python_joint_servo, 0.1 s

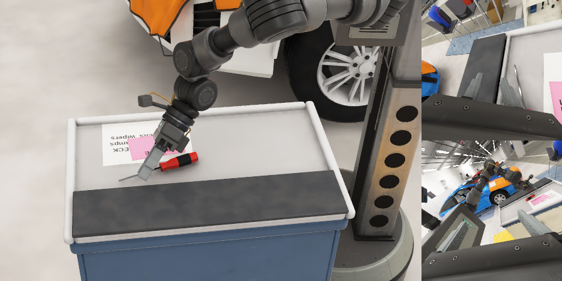R joints 72 37 -29 111 -63 44 -74, 425 -91 1314, -32 93 -17, 89 23 -39, 110. L joints -59 136 22 105 -50 -37 -39, 583 560 996, 52 55 -66, 12 -81 -58, 40. Torso joints 768. Camera 451 1644 2059, -1 -75 -67, -100 -1 2
right.servo_j([1.259, 0.643, -0.505, 1.934, -1.103, 0.760, -1.286])
right.gripper.move(0.110)
left.servo_j([-1.032, 2.380, 0.391, 1.835, -0.881, -0.654, -0.672])
left.gripper.move(0.040)
torso.move(0.768)

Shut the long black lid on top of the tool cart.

right.servo_j([1.261, 0.643, -0.505, 1.933, -1.104, 0.760, -1.284])
left.servo_j([-1.011, 2.474, 0.449, 1.877, -1.103, -0.648, -0.539])
torso.move(0.767)
